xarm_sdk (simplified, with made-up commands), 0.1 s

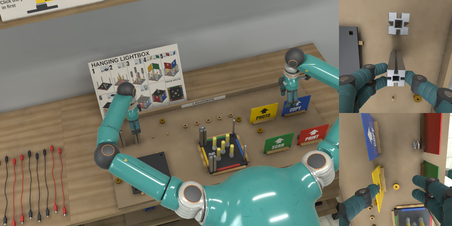R 459 -278 218, 0 0 -100, -100 3 0, 50, tips 0 -34 146, 12 33 147, -12 33 147. L 565 361 128, 0 0 -100, 100 1 0, 22, tips 0 21 145, 12 -19 146, -12 -18 147. Base. Camera -558 350 1549, 63 -8 -77, -22 -97 -8
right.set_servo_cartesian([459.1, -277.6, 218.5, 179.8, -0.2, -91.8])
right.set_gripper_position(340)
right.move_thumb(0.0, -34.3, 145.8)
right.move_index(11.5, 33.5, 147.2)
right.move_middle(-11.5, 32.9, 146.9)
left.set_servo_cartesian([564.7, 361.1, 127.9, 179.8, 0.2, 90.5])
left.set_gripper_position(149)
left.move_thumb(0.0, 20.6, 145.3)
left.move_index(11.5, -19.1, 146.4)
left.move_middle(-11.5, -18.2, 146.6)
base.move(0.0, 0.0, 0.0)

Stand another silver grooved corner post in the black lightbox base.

right.set_servo_cartesian([458.8, -277.9, 218.7, 179.8, -0.2, -91.8])
right.set_gripper_position(341)
right.move_thumb(0.0, -33.7, 145.7)
right.move_index(11.5, 33.6, 147.2)
right.move_middle(-11.5, 32.8, 146.8)
left.set_servo_cartesian([558.7, 334.0, 153.9, 179.8, 0.2, 90.5])
left.set_gripper_position(42)
left.move_thumb(0.0, 5.6, 139.6)
left.move_index(11.5, -8.6, 142.5)
left.move_middle(-11.5, -5.7, 142.5)
base.move(0.0, 0.2, 0.0)
